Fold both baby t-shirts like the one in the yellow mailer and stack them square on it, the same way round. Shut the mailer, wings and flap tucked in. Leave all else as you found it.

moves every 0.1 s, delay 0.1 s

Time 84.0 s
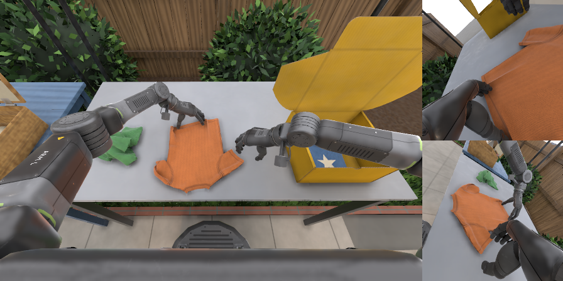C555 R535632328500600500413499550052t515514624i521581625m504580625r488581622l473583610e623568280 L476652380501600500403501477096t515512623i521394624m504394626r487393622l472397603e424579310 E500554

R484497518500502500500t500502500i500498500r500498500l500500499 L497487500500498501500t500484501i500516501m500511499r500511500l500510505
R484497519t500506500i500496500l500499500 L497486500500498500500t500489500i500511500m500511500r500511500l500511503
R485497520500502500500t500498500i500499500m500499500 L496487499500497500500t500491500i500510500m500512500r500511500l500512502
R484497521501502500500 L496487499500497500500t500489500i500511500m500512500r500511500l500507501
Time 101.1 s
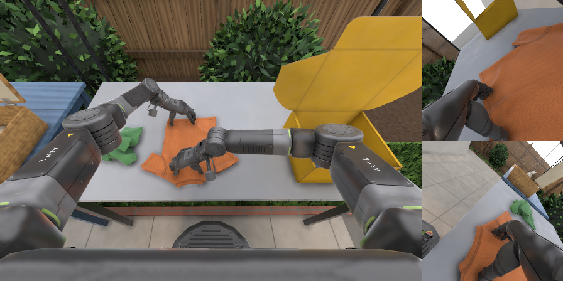C555 R478653319498600500400498500088t514496625i521598627m504599625r488596622l472597606e576586307 L466652383502600500401502486088t516504625i521400626m504402625r487405622l472406607e431578312 E500554

R495479501500502499500t502532500i500488502m500491500 L496482498t501469500i499516502m500508500
R493480501500502499500t501529498i500489501m500492500l500499501 L496482497500498501500t501470498i499515501m500508500l500499500
R492484501500502499500t500486498i501515497m500499500r500499500l500491503 L495486497t499513498i500492498m500501500r500502500l500503501
R490488502501502500500t499482499i501514496m500496500r500493500l500484503 L494489498500498500500t499518499i501493498m500504500r500508500l500508502e489491500
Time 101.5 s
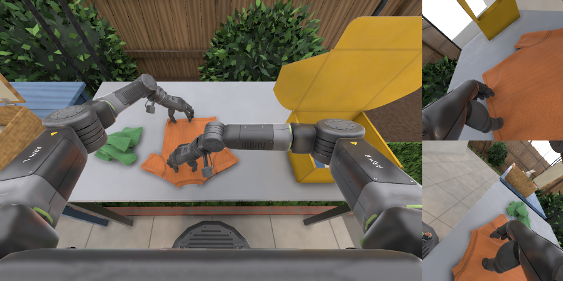C555 R476646319499600500400499501054t516519626i520585629m504592625r488596622l472597606e576583308 L465648383501600500401501484056t516481626i520412628m504408625r487405622l472406607e422575311 E500554

R485492504501503500500t499487499i500509496m500491500r500489500l501492502 L493492499500498500500t499514499i501498498m500509500r500512500l500509502
R480494506500504500500t500505499i500496498m500488500r500489500l500493500 L491494499500498500500t500495499i500507499m500512500r500512500l500511501
R474495507500504500500t500509499i500492499m500488500r500489500l500495500 L488495499500498500500t500491499i500509499m500512500r500512500l500512500
R469496509500504500500t500511500i500489500m500489500r500488500l500491500 L485495499500498500500t500489500i500510500m500512500r500512500l500511500
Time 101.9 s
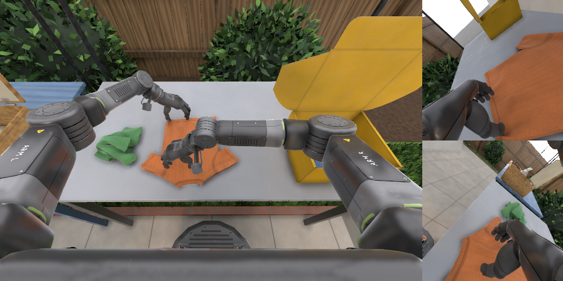C555 R471642321500600501400500505065t515509625i521593626m504585625r488587622l472584609e570582310 L462644382500600500402500481063t515491625i521410626m504415625r487415622l472414609e417572310 E500554

R466496509500504500500t500504500i500488500m500495500r500490500l500495500 L484495499500498500500t500491500i500511500m500505500r500505500l500504500
R465496509500504500500t500502500i500488500m500496500r500495500l500496500 L484496500500498500500t500498500i500512500m500505500r500505500l500503500
R466497509501504501500t500502500i500490500r500497500e465497501 L485497500500498500500t500498500i500505500
R476498507501504501500t500503500i500495500 L489498500m500501500
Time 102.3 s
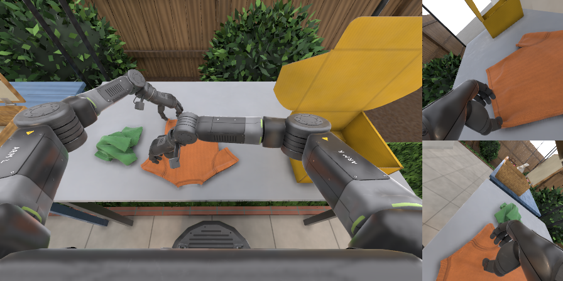C555 R455641326500600500401500512043t515519624i521579625m504574626r488574622l472576609e556582311 L455642382500600500403500478038t515479624i521424626m504427625r487426622l472425609e414571309 E500554

R490498503t500504500m500498500 Lt501486498i500506499m500504499
Rt501516497i500492499m500495499 Lt500498500i500503500m501500500
Rt500501500i500499500m500501500 Li500502500m500499500
Rm500501500 Lm500498500
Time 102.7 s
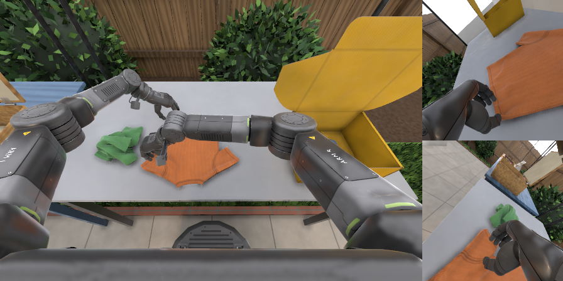C555 R449640328500600500401500515032t515524624i521572625m504571625r488572622l472575609e549581311 L452642383500600500403500477026t516472624i521430625m504431625r487429622l472427609e413571308 E500554

Rt499492501m500503500
R498499500i500501500 L500499499
R491501501500501500500 L498501499
R484503503500502499500 L497502499500501499500
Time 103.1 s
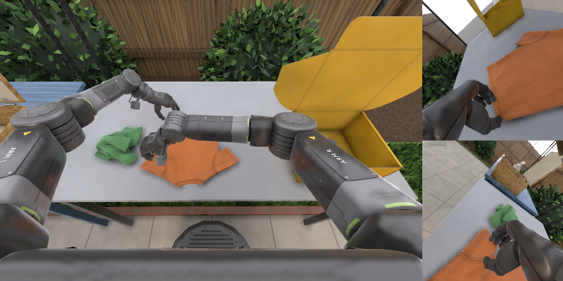C555 R449640328500600500401500515035t515522624i521572625m504572625r488572622l472575609e549581311 L451642383500600500403500477033t515477624i521429625m504429625r487429622l472427609e413571308 E500554

R480505504500503499500 L495503499
R480505504500503499500 L495504499501501499500
R480505504500503499500 L495505498
R482506503500503499500 L496505498500501499500
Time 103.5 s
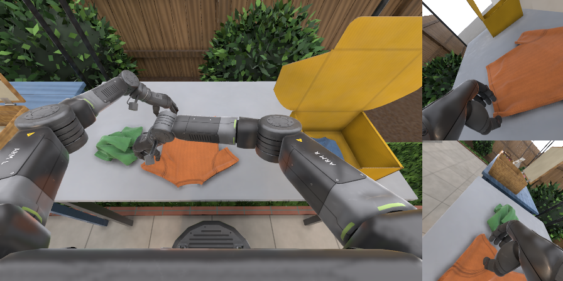C555 R441643330501600500402501519036t515521624i521572625m504572625r488572622l472575609e540582309 L450644383502600500403502478033t515477624i521429625m504429625r487429622l472427609e414573308 E500554

R486507503500503499500 L497505499500501499500
R491507502500503499500 L499506499501501499500
R496507501 L500506499
R498508500501502500500 L500507499
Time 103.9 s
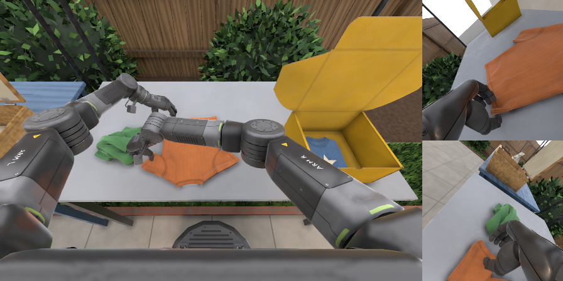C555 R435645331503600499403503523036t515521624i521572625m504572625r488572622l472575609e531582306 L448646383503600500402503479033t515477624i521429625m504429625r487429622l472427609e416575308 E500554

R499508500 L501506499
R500507500 L501506498
R500507500 L500505498
R500507500500501500500 L500505499
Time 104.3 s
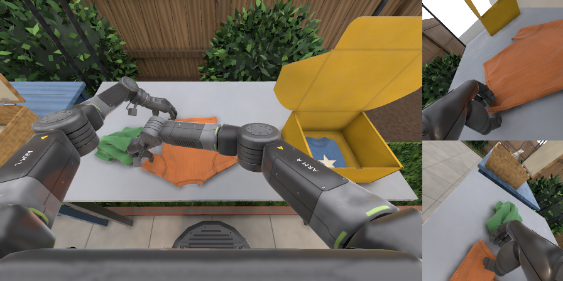C555 R433650332503600499403503525036t515521624i521572625m504572625r488572622l472575609e529584305 L448650383504600501402504479033t515477624i521429625m504429625r487429622l472427609e419577309 E500554

R500506499 L501504499
R501504499 L502503498
L501501498
hold
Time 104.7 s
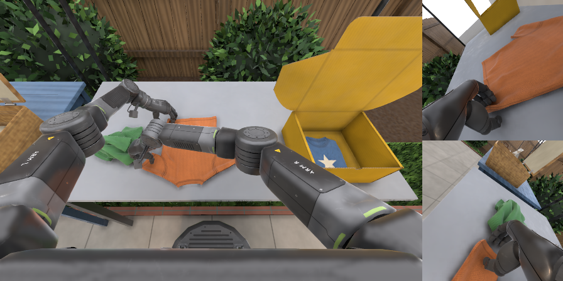C555 R433652332503600499403503526036t515521624i521572625m504572625r488572622l472575609e527585304 L448652383504600501402504479033t515477624i521429625m504429625r487429622l472427609e421578309 E500554

hold
R502500499t500504500i500497500m500497500r500495500l500496500 L501500499t500496500i500504500m500503500r500504500l500504500
R503500499t500505500i500496500m500495500r500494500l500495500 L502500499t500495500i500505500m500504500r500505500l500505500
R504500499r500494500l500495500 L504500499i500505500m500504500r500505500l500505500
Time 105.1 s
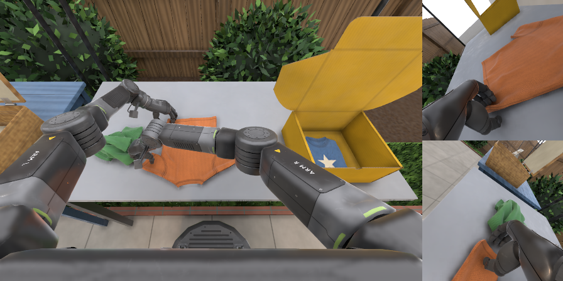C555 R433653332503600499403503526035t515522624i521572625m504572625r488571622l472574609e528586304 L448652383503600501402504479032t515477624i521430625m504429625r487429622l472427609e422578310 E500554

R505500499t500504500i500496500m500495500r500494500l500495500 Lt500495500i500506500m500504500r500505500l500505500
Rt500504500i500496500m500495500r500494500l500495500 L504500498t500495500i500505500m500504500r500505500l500505500
R504500499i500496500r500494500l500495500 L504500498i500506500m500504501r500505500l501506500
R504500499t500504500i500495500m500495500r500494500l501495500 L503500499t500495500i500506500m500504501r500506500l501506500
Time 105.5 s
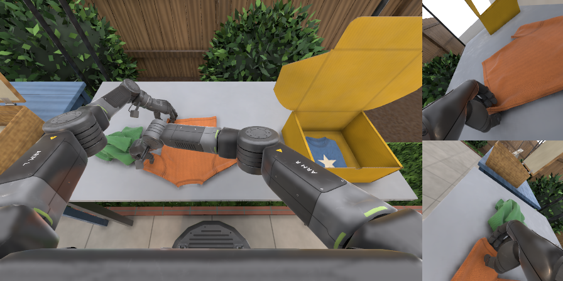C555 R434653332503600499403503526024t515527624i521567625m504565625r488563622l472567609e529586304 L449652383503600501402504479020t515471625i521437626m504435625r487436622l472434609e422578310 E500554

R504500498t500504500i500495500m500495500r500494500l501494500 L503500499t500495500i500506500m500505500r500506500l500506500
R504500499i500495500r500494500l500495500 Lt500495500i500506500m500506500r500506500l500505500
R504501499t500504500i500495500m500495500r500494499l500495500 L502501499t500495500i500506500m500505500r500506500l500505500
R504500499t500504500i500495500m500495500r500494499l500495500 L502501499t500495500i500507500m500505500r500506500l500506500
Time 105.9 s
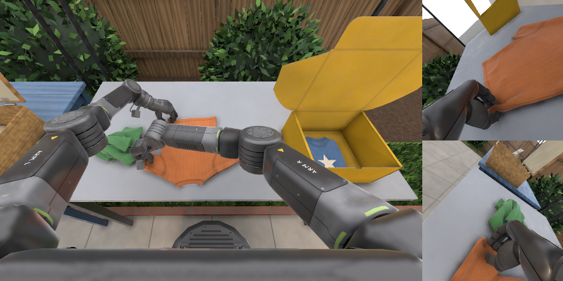C555 R435653332503600499403503526014t515532624i521562625m504560625r488556622l473561609e530586305 L450652384504600501402504479009t515466625i521443626m504441625r487443622l472441609e423578310 E500554

R504500499t500504500i500495500m500495500r500494500l500495500 L502501498t500495500i500507499m500505500r500506500l500506500
R503501499t500504500i500494500m500495500l500495500 L501501498t500494500i500507498m500505500r500506500l500506500
Rt500504500i500494500m500495500r500496500l500495500 Lt500493499m500505500l500505500
Rt500505500i500494500m500495500l500494500 Lt500493499i500503499m500505500
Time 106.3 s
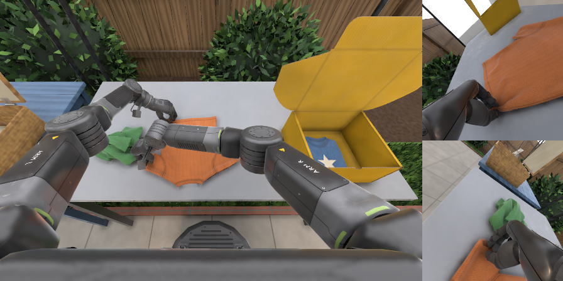C555 R436653331503600499403503526005t515536624i521556626m504554625r488549622l472555609e531586305 L450652384504600501402504479000t515463625i521448626m504447625r487450622l472448610e423578310 E500554

Rt500505500i500493499m500494500 Lt500497499m500506500
Rt500506500i500493498 Lt501484495i499508497m500503498
Lt503472488i498515494m501506496
Rt501512496i499492497m500496498 Lt504462482i497520491m501508495
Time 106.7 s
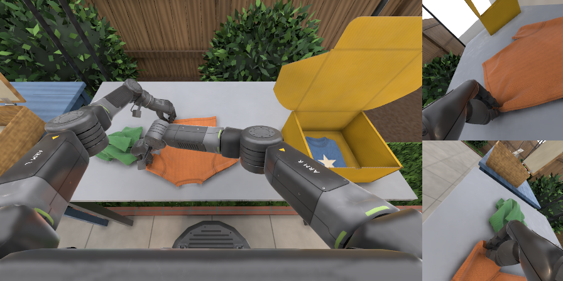C555 R436652332503600499403503526000t515538625i521552626m504550626r488547622l472549609e531586305 L450652384504600501402504479000t515463626i522448626m504451626r487452622l472451610e423578310 E500554

Rt502525490i498486495m501492496
Rt504535482i497481491m501489494 Lt504464482
hold
Lt504464482i496521490
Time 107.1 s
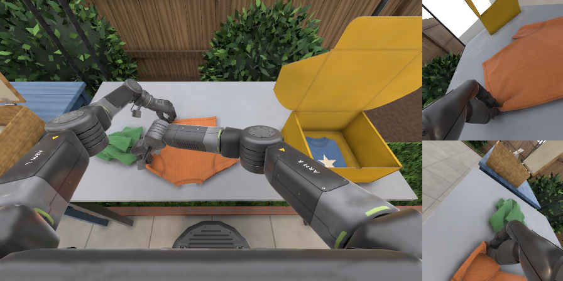C555 R436652331503600499403503526000t515541625i520547625m503548626r488547622l472549609e531586305 L450652384504600501402504479000t516460625i522448626m504450625r487453622l472451610e423578310 E500554

Rt505531484
hold
R503498500i496483491 L501500498
R504493500500499501500e504495504 L501499498
R505487500500498501500e507493506 L501497498500500501500
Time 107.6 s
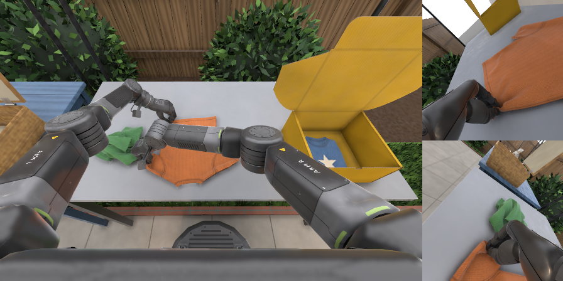C555 R436652331503600499403503526000t514544624i522548625m502548626r488547621l472549609e531586305 L450652384504600501402504479000t516460625i523448626m504450625r487453622l472451610e423578310 E500554

R506484499500497501500e509493507 L502495498
R508484499500497501500 L503494499499500501500
R510483499500497501500 L504493499499500502500
R513483499500497502500 L505493499
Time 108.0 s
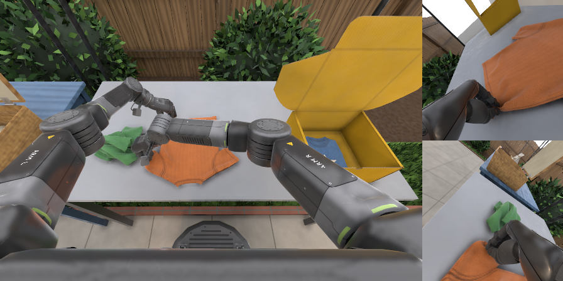C555 R439646331502600500402502522000t514544623i522548625m502548626r488547621l472549609e535583308 L451651384502600500402502479000t516460625i523448626m504450626r487453622l472451610e422577310 E500554

R515484499501496502500 L505493498
R516486499501495502500 L505493498500500502500
R518487499500494503500 L506493499500500505500
R521487500500494505500 L508493500499500507500
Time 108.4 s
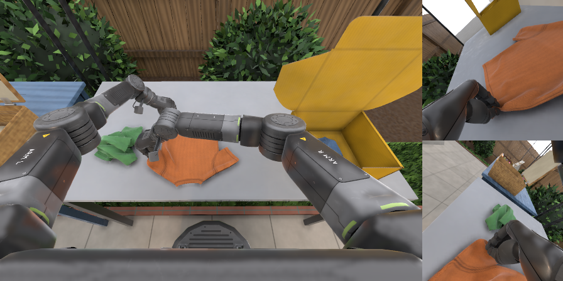C555 R444640331499600501401499515000t514544623i522548625m502548626r488547621l472549609e543581310 L453648383499600500402499479000t516460625i523448626m504450626r487453622l472451610e420576310 E500554

R524488501500494506500 L510493499499500507500
R525491500500493505500 L510493499499500506500
R525492500500494505500 L509494499499500506500
R523493499500495504500e525500499 L509495500499500505500
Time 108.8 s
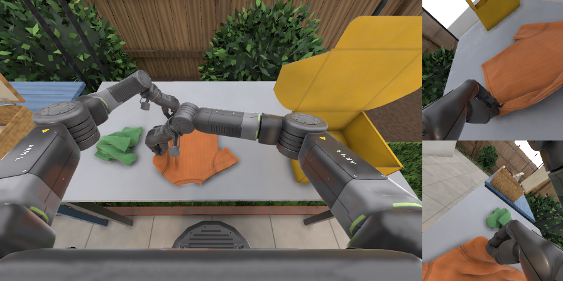C555 R452636332492600501401492507000t514545623i522548625m502548626r488547621l472549609e555582311 L455647383490600498403490479000t516460625i523448626m504450626r487453622l472451610e420573311 E500554

R523495500500495504500e524499499 L508495499499500505500
R518496500500496503500 L507496499499500504500
R510498499
R503498499
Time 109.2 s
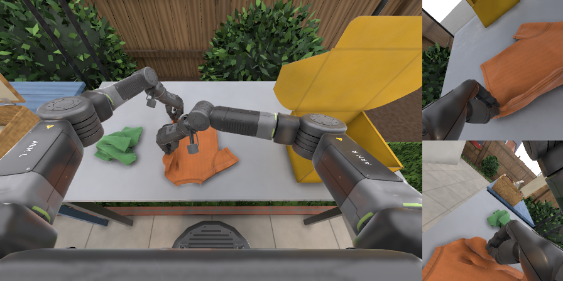C555 R461634332486599500401486500000t514545623i522548625m502548626r488547621l472549609e565582311 L458645384483599497404483480000t516460625i523448626m504450626r487453622l472451610e423570312 E500554

hold
hold
hold
L502499498
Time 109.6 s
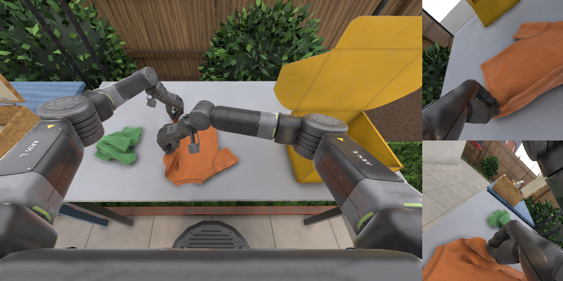C555 R462634332486599500401486500000t514545623i522548625m502548626r488547621l472549609e566582311 L458645384483599497404483480000t516460625i523448626m504450626r487453622l472451610e424570313 E500554

L503499498
hold
L501498498
hold
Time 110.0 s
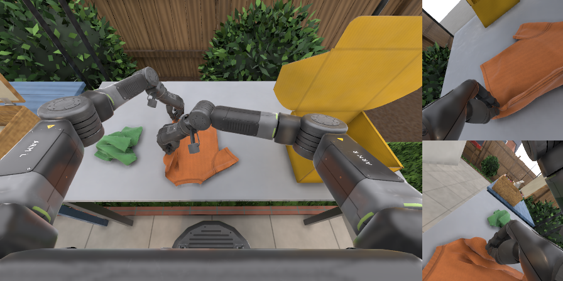C555 R462634332486599500401486500000t514545623i522548625m502548626r488547621l472549609e566582311 L459645384483599497404483480000t516460625i523448626m504450626r487453622l472451610e424570313 E500554

hold
hold
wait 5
Le503508498
Le503512497
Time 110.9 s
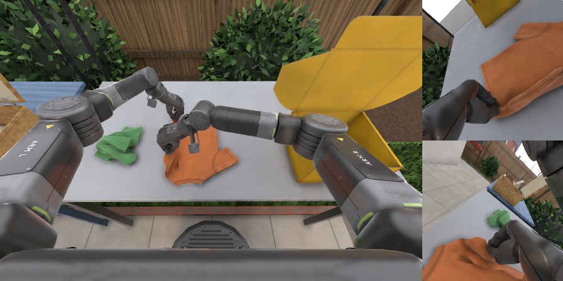C555 R462634332486599500401486500000t514545623i522548625m502548626r488547621l472549609e566582311 L459645383483599497404483480000t516460625i523448626m504450626r487453622l472451610e423570312 E500554

Le504512497
Le504511498
Le505511498
Le505510498
